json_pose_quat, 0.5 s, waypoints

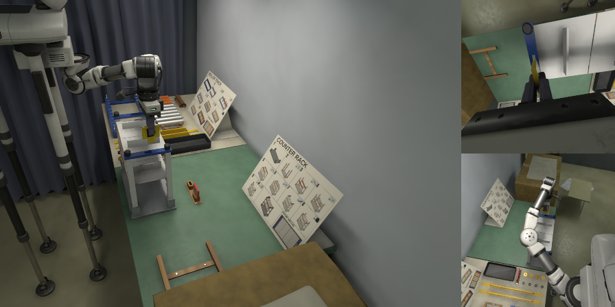R 455 -552 373, -2 0 -100, -7 100 0, 7. Base. Camera 304 -1512 908, 37 75 -55, 92 -40 6
{"arm": {"position": [0.455, -0.552, 0.373], "rotation": [0.008, 0.033, -0.999, 0.001], "gripper": 0.007}, "base": [0.000, 0.000, 0.000]}

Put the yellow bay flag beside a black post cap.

{"arm": {"position": [0.438, -0.561, 0.350], "rotation": [0.008, 0.001, -1.000, 0.000], "gripper": 0.000}}
